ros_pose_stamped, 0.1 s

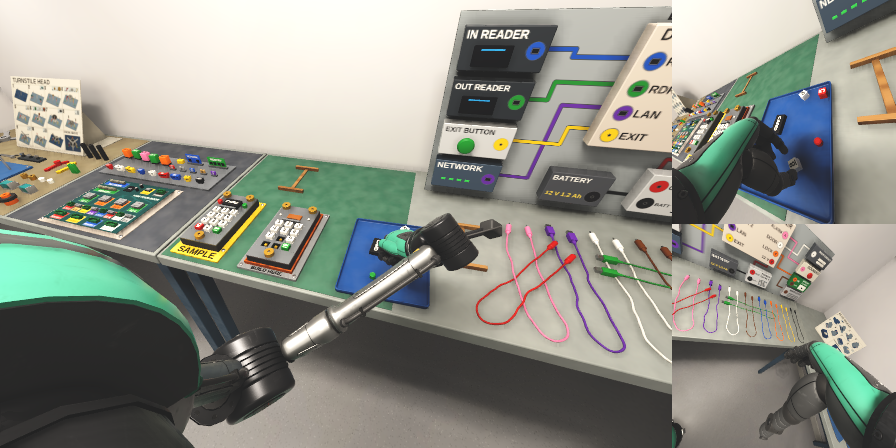R 289 -398 363, -1 1 -100, 94 -34 -1, 96, tips 15 -12 123, 21 106 124, 4 106 125, -13 107 122, -28 104 102. L 502 151 44, 5 3 -100, -62 -78 -5, 15, tips 15 -26 124, 15 -67 125, 6 -44 74, -10 -40 66, -21 -39 60. Base. Camera 96 47 506, 64 43 -64, 54 -84 -3
right_pose: {position: {x: 0.2886, y: -0.3980, z: 0.3625}, orientation: {x: -0.817, y: -0.576, z: 0.002, w: 0.006}}
right_gripper: {position: 0.0960}
right_thumb: {thumb_x: 0.0150, thumb_y: -0.0120, thumb_z: 0.1231}
right_index: {index_x: 0.0211, index_y: 0.1057, index_z: 0.1242}
right_middle: {middle_x: 0.0040, middle_y: 0.1063, middle_z: 0.1253}
right_ring: {ring_x: -0.0125, ring_y: 0.1067, ring_z: 0.1216}
right_little: {little_x: -0.0281, little_y: 0.1044, little_z: 0.1022}
left_pose: {position: {x: 0.5024, y: 0.1509, z: 0.0438}, orientation: {x: -0.943, y: 0.331, z: -0.018, w: 0.022}}
left_gripper: {position: 0.0146}
left_thumb: {thumb_x: 0.0151, thumb_y: -0.0258, thumb_z: 0.1245}
left_index: {index_x: 0.0153, index_y: -0.0668, index_z: 0.1251}
left_middle: {middle_x: 0.0058, middle_y: -0.0440, middle_z: 0.0745}
left_ring: {ring_x: -0.0102, ring_y: -0.0403, ring_z: 0.0659}
left_little: {little_x: -0.0215, little_y: -0.0388, little_z: 0.0595}
base: {forward: 0.0000, left: 0.0000, turn_left: 0.000}

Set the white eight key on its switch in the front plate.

right_pose: {position: {x: 0.2887, y: -0.3980, z: 0.3624}, orientation: {x: -0.817, y: -0.576, z: 0.002, w: 0.005}}
left_pose: {position: {x: 0.5017, y: 0.1503, z: 0.0305}, orientation: {x: -0.943, y: 0.331, z: -0.018, w: 0.023}}
left_gripper: {position: 0.0144}
left_thumb: {thumb_x: 0.0152, thumb_y: -0.0264, thumb_z: 0.1246}
left_index: {index_x: 0.0153, index_y: -0.0672, index_z: 0.1251}
left_middle: {middle_x: 0.0057, middle_y: -0.0439, middle_z: 0.0745}
left_ring: {ring_x: -0.0104, ring_y: -0.0397, ring_z: 0.0661}
left_little: {little_x: -0.0211, little_y: -0.0392, little_z: 0.0592}
